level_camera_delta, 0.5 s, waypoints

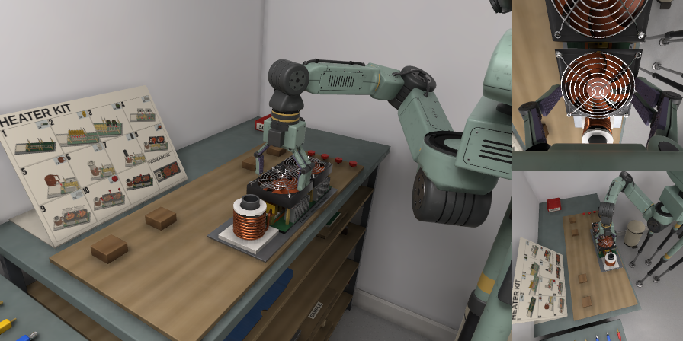R 76 402 818, 0 100 1, 84 1 -54, 110. Base. Camera 514, 2 42 91, 100 -4 0

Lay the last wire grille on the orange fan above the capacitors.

R501505499500500500510 B500500500
